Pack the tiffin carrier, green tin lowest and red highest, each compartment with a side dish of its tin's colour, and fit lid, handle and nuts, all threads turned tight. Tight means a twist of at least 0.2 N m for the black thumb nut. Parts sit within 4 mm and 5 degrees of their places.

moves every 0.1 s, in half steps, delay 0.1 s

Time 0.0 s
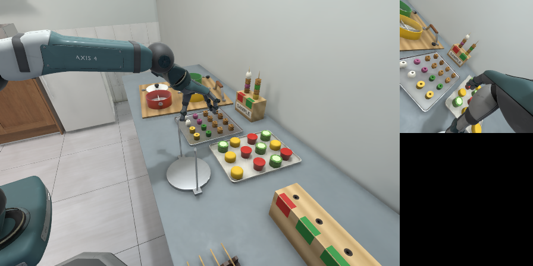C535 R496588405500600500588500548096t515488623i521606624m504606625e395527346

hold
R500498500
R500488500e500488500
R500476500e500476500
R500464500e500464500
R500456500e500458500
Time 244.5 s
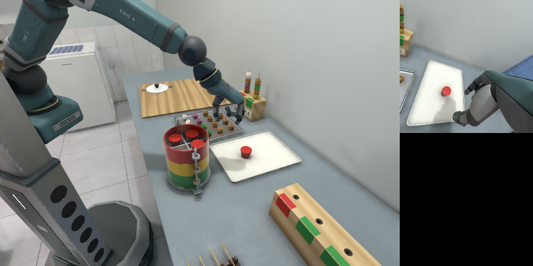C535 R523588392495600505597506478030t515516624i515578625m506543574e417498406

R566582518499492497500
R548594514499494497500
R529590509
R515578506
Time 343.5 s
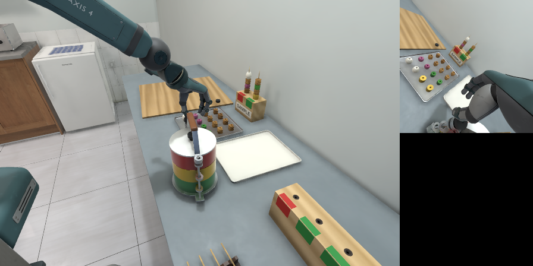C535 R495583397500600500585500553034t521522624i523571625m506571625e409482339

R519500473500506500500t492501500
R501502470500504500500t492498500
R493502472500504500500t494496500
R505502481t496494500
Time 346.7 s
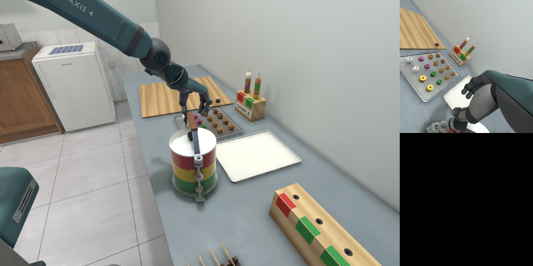C535 R495584397500600500585500553034t520522624i523571625m506571625e409483339

R519500473500506500500t492501500
R502502471500504500500t492498500
R493502472500504500500t494495500
R503502480t496494501
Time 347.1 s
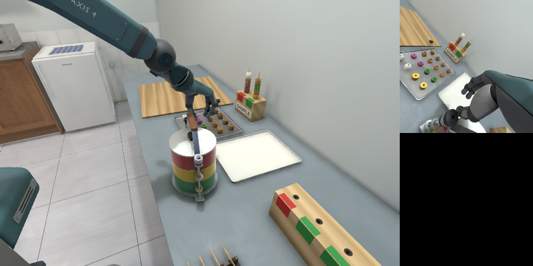C535 R498583392500600500587500550028t513528624i523571625m506571625e411483338

R519502488500504500500t499493501
R520500497t502497500
R509500499t504500500
hold
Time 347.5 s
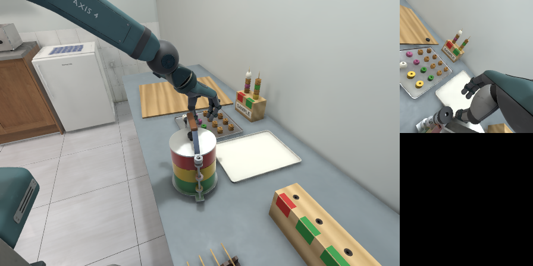C535 R500584391500600500588500548034t512522624i523571625m506571625e412483337

hold
R497500537500492500500
R487500570500486500500
R455502551500486500500
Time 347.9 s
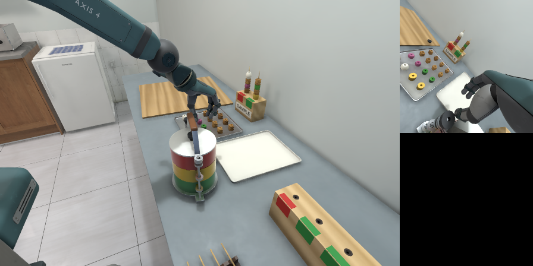C535 R500584395500600500586500551033t515523624i523571625m506571625e412484338

R434500511500492500500
R451496482
R489498479500502500500
R515502495
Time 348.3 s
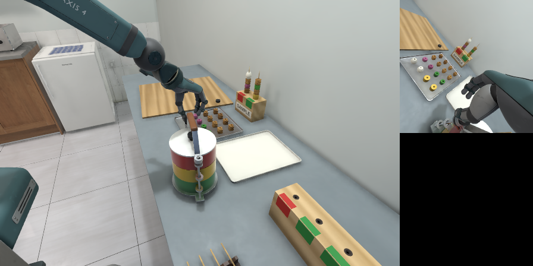C535 R490583397500600500583500555033t515523624i523571625m506571625e408481339

R521502506500502500500
R526500505500502500500
R530500499500504500500t496503499
R529500485500506500500t494503499
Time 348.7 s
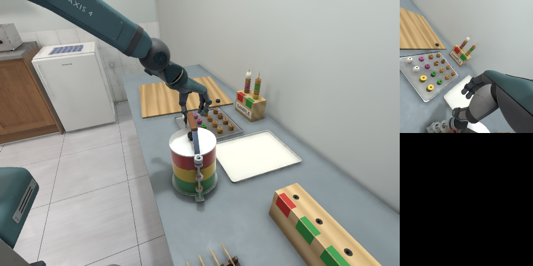C535 R494584397500600500584500553035t520521625i523571625m506571625e409482339

R520500475500506500500t492502499
R505502470500504500500t492499500
R496502471500504500500t494496501
R507502481
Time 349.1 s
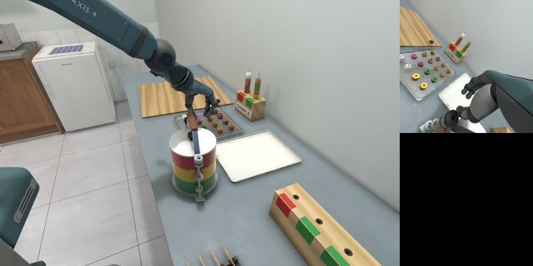C535 R498583393500600500587500550027t513528623i523571625m506571625e411483338

R518502496500502500500t499493501
R513500533500496500500t502497500
R492500561500488500500t503499500
R455500545500488500500t503501500
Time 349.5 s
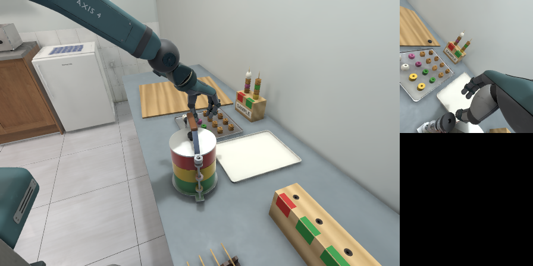C535 R500584395500600500586500551034t512522624i523571625m506571625e412484339

R433500509501492498500
R453498482
R491500479500502500500t501500500
R515502495
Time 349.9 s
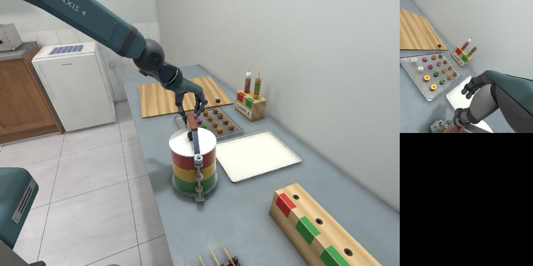C535 R490584397501600500584499555033t515523624i523571625m506571625e407481339

R521500506
R526500505500502500500t497501500
R530500499500504500500t496503500
R529500485500504500500t494503500
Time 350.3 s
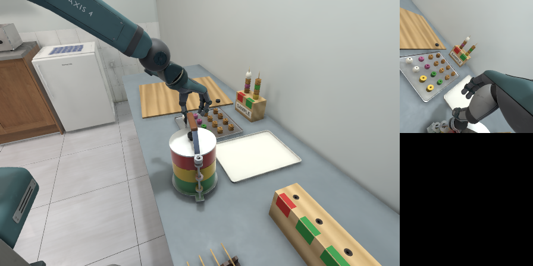C535 R494584398500600500585500553035t520521625i523571625m506571625e409483339

R521500474500506500500t492502499
R505502470t492499500
R495502473500504500500
R507502481t496494501
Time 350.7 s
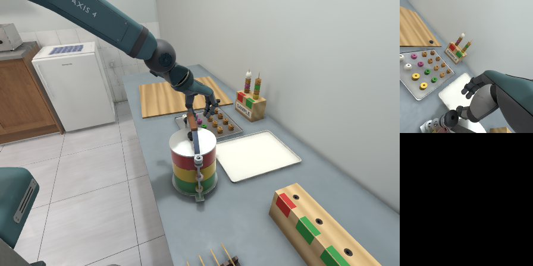C535 R498584393500600500587500550027t513528624i523571625m506571625e411483338

R518502496500502500500t498493501
R513500533500496500500t502496500
R492500561500488500500t503499500
R455500545500488500500t504501500
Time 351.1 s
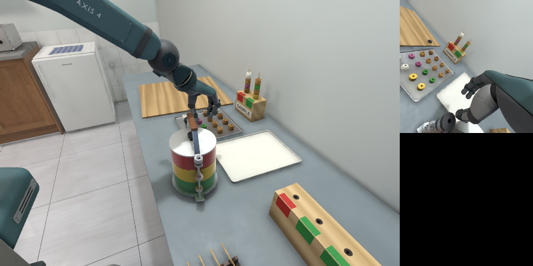C535 R500584394500600500587500550034t511522624i523571625m506571625e412484339

R433500509500492500500
R453498482
R489500479500502500500
R515502493
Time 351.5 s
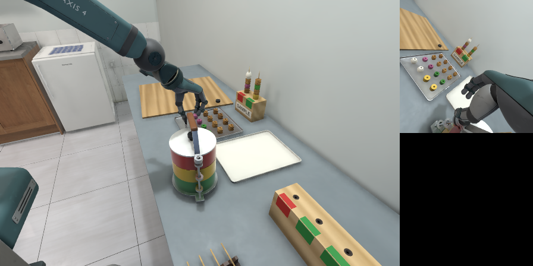C535 R490584397500600500583500555033t515523624i523571625m506571625e408482339

R521500506
R526500505500502500500
R530500499500504500500t496502499
R528500487500504500500t494503499
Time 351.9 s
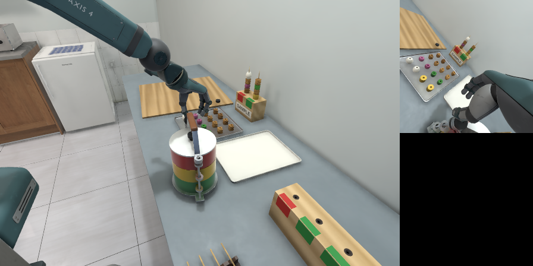C535 R494584397500600500585500553034t520521625i523571625m506571625e409483339

R522500476500506500500t492502499
R505502470t492499500
R496502471500504500500t493497500
R506502479500504500500t496494501
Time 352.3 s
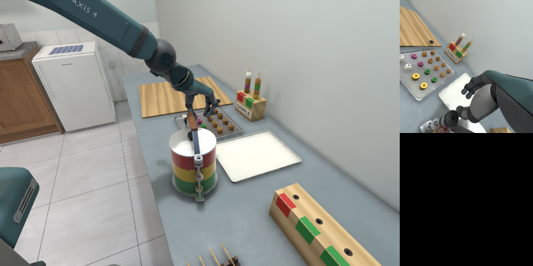C535 R498584393500600500587500550027t514528623i523571625m506571625e411483338

R521502491t498493501
R520502497t502497501
Rt504500500
hold
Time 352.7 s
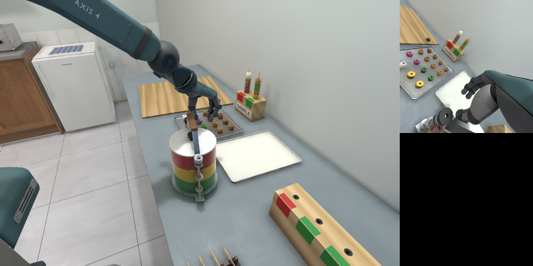C535 R501584391500600500587500549034t512522624i523571625m506571625e412483338

hold
R492500538500494500500t501500500
R479500567500488500500
R452500548500488500500
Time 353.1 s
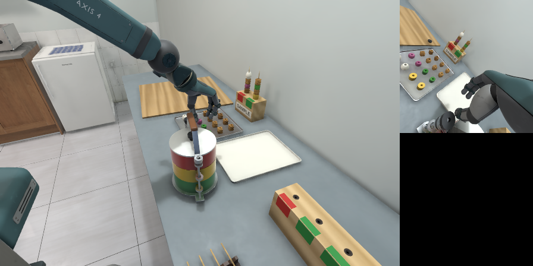C535 R499584395500600500586500551033t515523624i523571625m506571625e412484339

R434500505500492500500
R455498479501498498500
R489498479500502500500
R513502494
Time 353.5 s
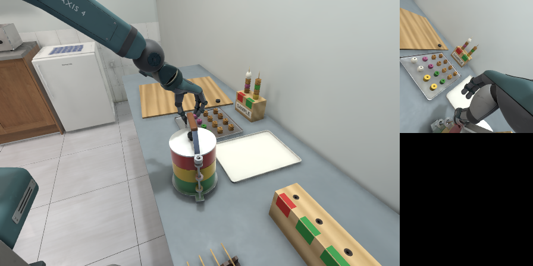C535 R490584396501600500584499555033t516523624i523571625m506571625e407481338

R519502505
R523500507500502500500t497501500
R526500505t496503500
R529500498500504500500t494504500
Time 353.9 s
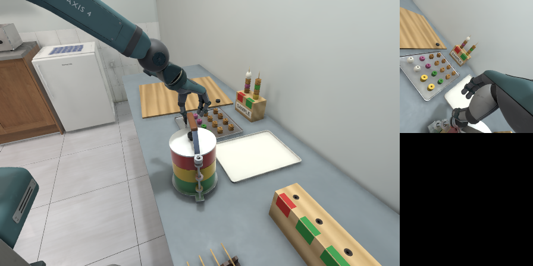C535 R493584397500600500585500553036t520519625i523571625m506571625e409482339

R527500491t492505499
R520500499t491502499
R513502516500498500500t492499500
R508500518t498498500
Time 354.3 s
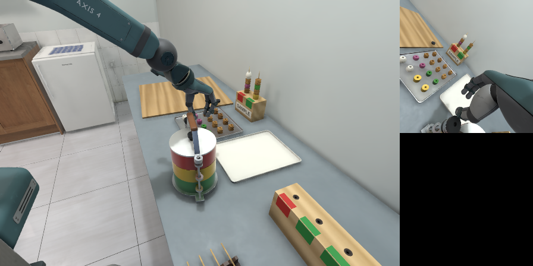C535 R498584397499600500585501552031t513525624i523571625m506571625e412484340

Rt502498500
Rt503499500
Rt503499500
R499500502
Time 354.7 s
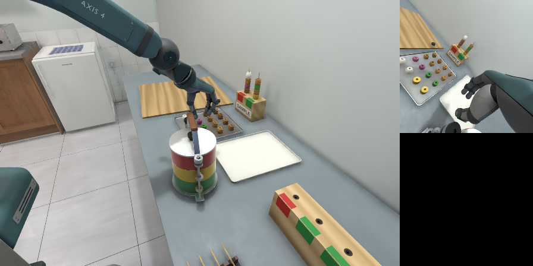C535 R499584398500600500585500553032t514523624i523571625m506571625e413485341

R497500507501498498500
R490500509
R461500500500496500500
R437500487499496502500
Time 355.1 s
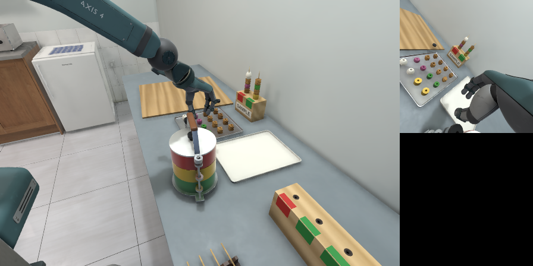C535 R498584400500600500584500554033t515523624i523571625m506571625e412485341

R455498477500498500500
R491498478500502500500
R512500490
R515500501
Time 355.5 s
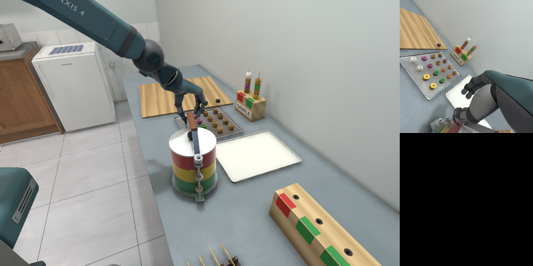C535 R491584396500600500584500554034t518522624i523571625m506571625e407481338

R514500508t496502500
R518500509t495503500
R521502506500502500500t494505500
R520502503
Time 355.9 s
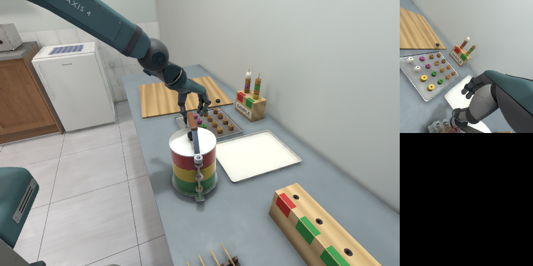C535 R493584397500600500584500554036t519520625i523571625m506571625e409482339

R513500511500498500500t492505499
R505500521500496500500t491503499
R499500519
Rt501499500
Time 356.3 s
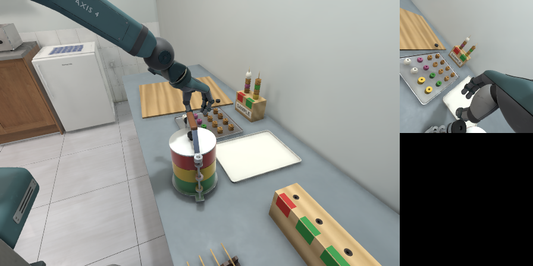C535 R496584400500600500584500554030t512525624i523571625m506571625e411484340

Rt503498500
Rt504498500
R499500502500498500500t502498500m500501500
R499496515500496500500
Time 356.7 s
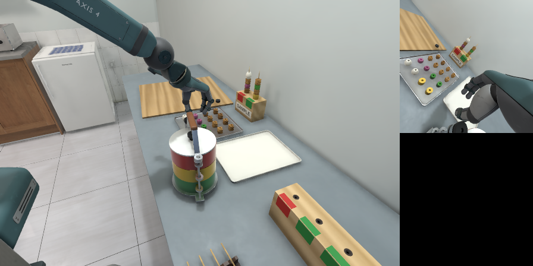C535 R495584400500600500584500554032t515524624i523571625m506571625e411484341

R498492529500494500500
R496484556500490500500
R494478577500488500500
R491474591500486500500
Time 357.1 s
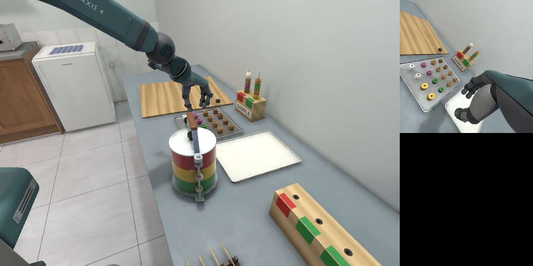C535 R495581408500600500581500559033t515523624i523571625m506571625e411485343

R491474591500486500500
R492478583500488500500
R494482566503492499500
R494488545503494499500
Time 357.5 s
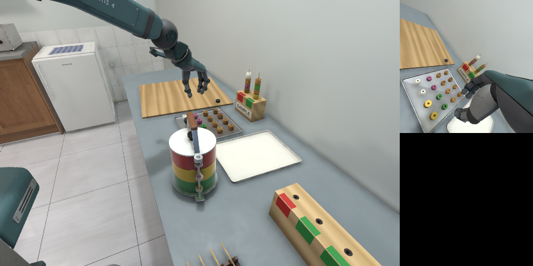C535 R494577426500600499575501566033t515523624i523571625m506572625e413489350

R496492528
R497496514
hold
hold
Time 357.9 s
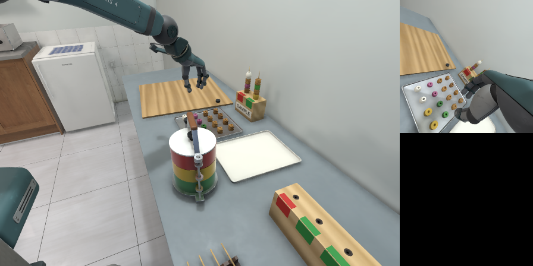C535 R493575431500600500574500568033t515523624i523571625m506572625e414491353

hold
B504500500
B515500499
B531500498
B545500497
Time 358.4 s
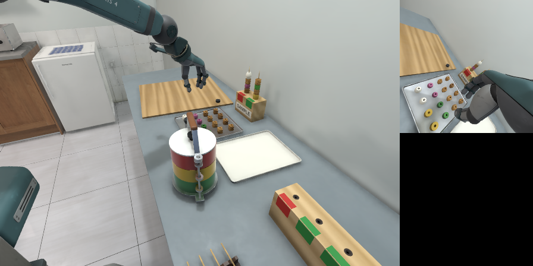C535 R493575432500600501574500567033t515523624i523571625m506572625e413490355

B555500497
B558500496
B556500496
B548500496
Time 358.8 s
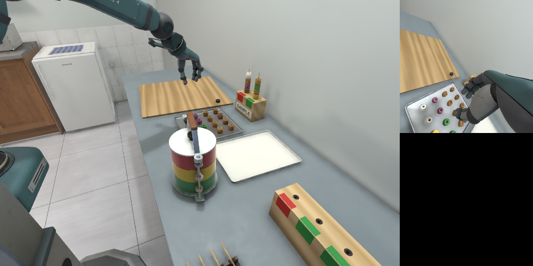C535 R488575453500600500574500567033t515523624i523571625m506572625e408490375

B535500498
B519500499
B510500496
B516500488
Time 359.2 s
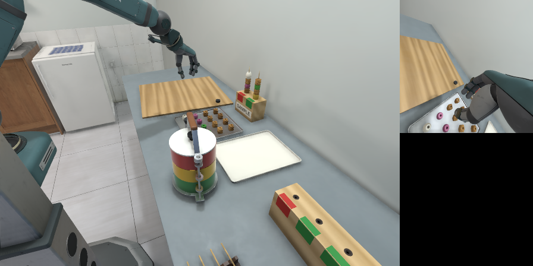C535 R485575467500600500575500566033t515523624i523571625m506572625e404490390

B531499477
B546498466
R500504506 B555498460
B558498460
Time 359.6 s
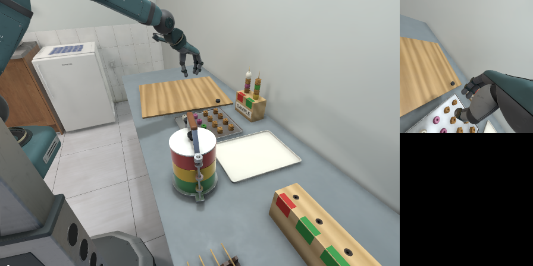C535 R490575470500600500579500562033t515523624i523571625m506572625e405490399

B554498462
B546498466
B532499477
B516500490
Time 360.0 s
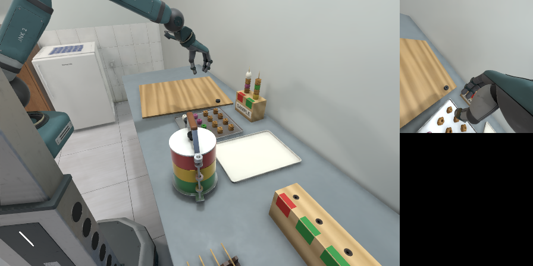C535 R499575478500600500585500552033t515523624i523571625m506572625e407491416

R499496497
hold
hold
R499502502
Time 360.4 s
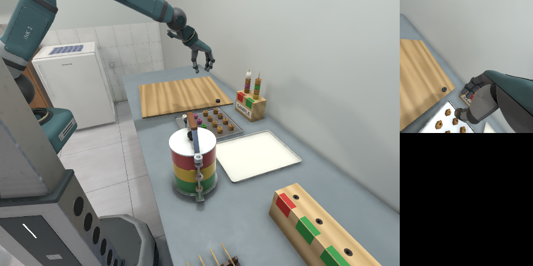C535 R501575479500600500586500551033t515523624i523571625m506572625e407490419

hold
hold
hold
hold
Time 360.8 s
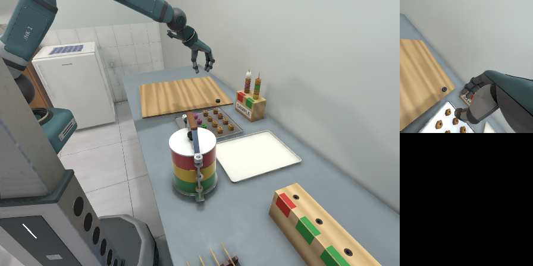C535 R501575479500600500586500551033t515523624i523571625m506572625e407490419

R504512506
R512526513
R522548526500498500500
R533566536
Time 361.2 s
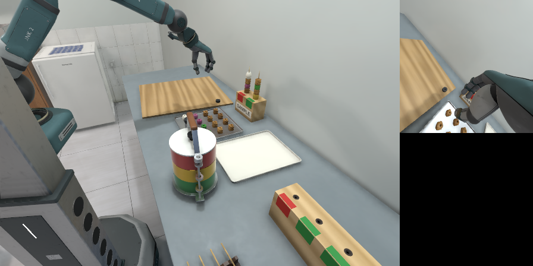C535 R502578480500600500586500551033t515523624i523571625m506572625e409492420

R538578542500498500500
R539582543500498500500
R539582543501496498500
R539584543
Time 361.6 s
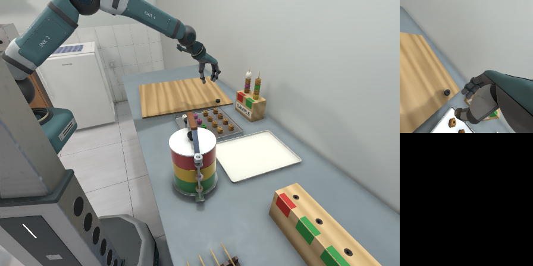C535 R509593488499600500585501552034t515523624i523571625m506572625e418504427

R539582543500498500500
R536578541500498500500
R531566537
R525554529501498498500
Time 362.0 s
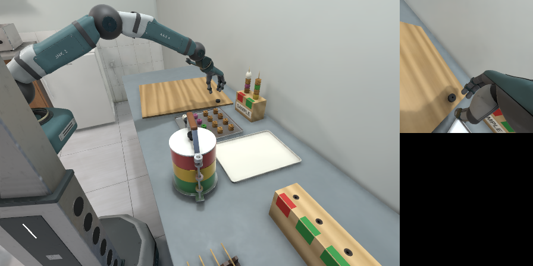C535 R517610497499600499584501554034t515523624i523571625m506572625e427523434

R518536520
R510522512
R504510506
hold
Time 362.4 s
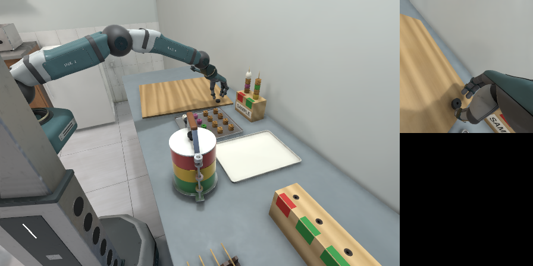C535 R522618502500600500584501555034t515523624i523571625m506572625e430536437

hold
hold
hold
R500506500
R500514500
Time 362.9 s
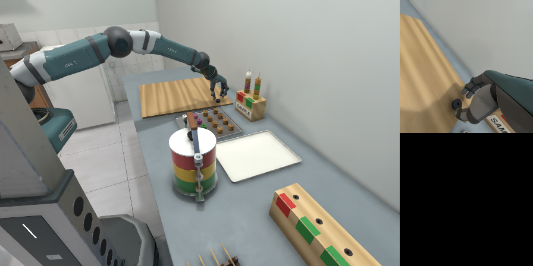C535 R522619502500600500584500555034t515523624i523571625m506572625e430536437

R500520500
R500522500
R500520500
R500516500
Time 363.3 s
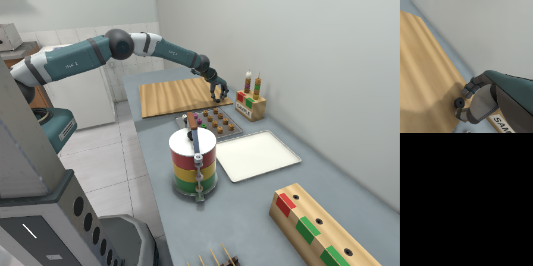C535 R522622502500600500584500555034t515523624i523571625m506572625e431539438

R500508500
hold
hold
Rt500504500i500496500m500496500
hold
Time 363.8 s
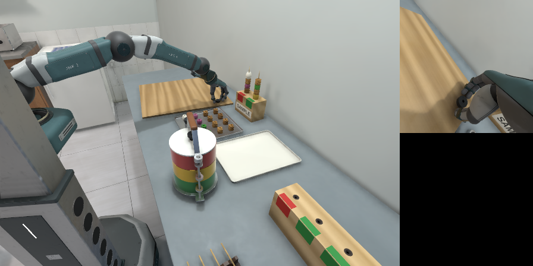C535 R522624502500600500584500555034t515523624i523571625m506572625e431540438

Rt500504500m500496500
Rt500503500i500496500m500496500
Rt500503500m500496500
Rt500503500i500496500m500496500
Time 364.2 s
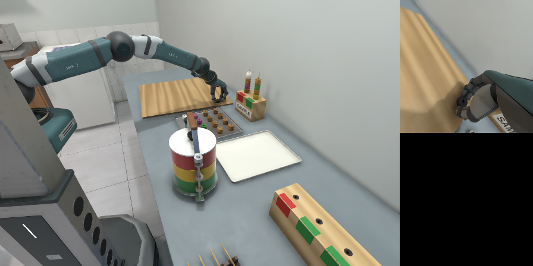C535 R522624502500600500584500555025t515527624i523567625m506567625e431540438

Rt500504500i500496500m500496500
Rt500499500i500501500m500496500
Rm500496500
Rt500503500i500498500m500500499
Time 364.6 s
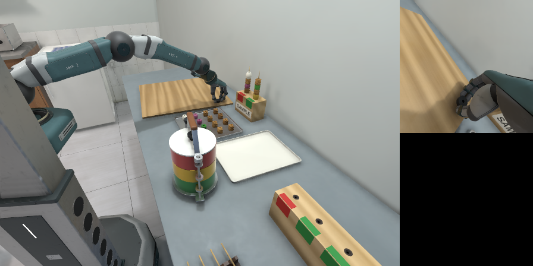C535 R522624502500600500584500555020t515528624i524564625m506562625e431540438

Rt501509498i500496499m500499499
Rt501507499m500500499
hold
Rt500506498i499496499m500498499
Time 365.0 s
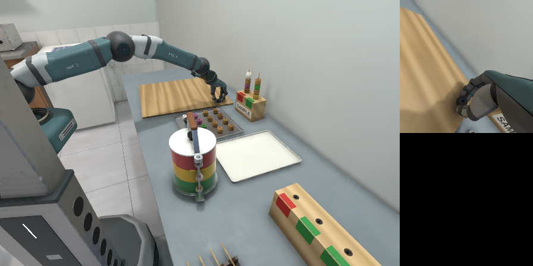C535 R522624502500600500584500555018t515529624i524564625m506562625e431540438

Rt501507498m500497499
hold
hold
R496492488
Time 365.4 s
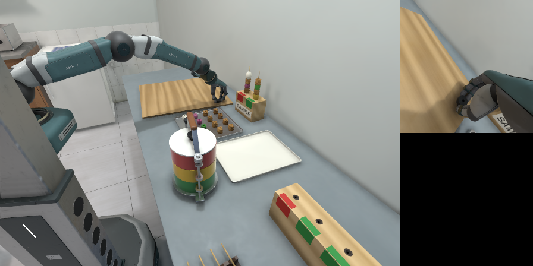C535 R522624502500600500584500555018t515530624i524564625m506562625e431540438

R493480472500502500500
R489460449500506500500
R483446432500508500500
R481438420500510500500i499495499
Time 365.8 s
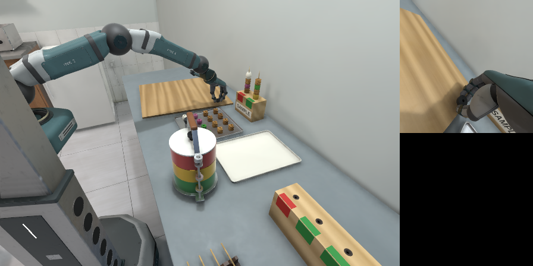C535 R521621496500600500585500553018t515530624i524564625m506562625e430531435

R480436416500510500500t501508498
R480436416499510502500t501509498i499494499m500497499
R481436414499510502500m500496499
R481436414499510502500
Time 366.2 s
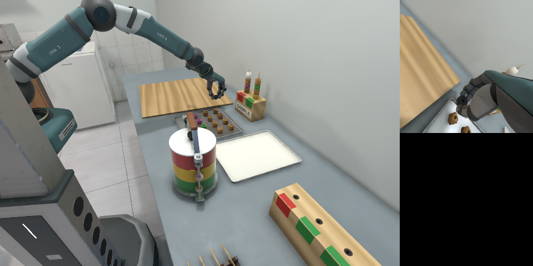C535 R516608480500600500588499547018t515530624i523564625m506562625e425512426

R481436414499510502500
R484436413499512502500
R484438413499512502500
R482438412499512502500
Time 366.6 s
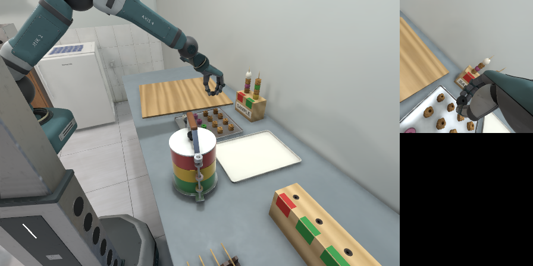C535 R512594462500600500592499540017t515530624i523564626m506561625e417497416

R481436414500512500500
R483436415500512500500
R484438417499512502500
R485448426499512502500
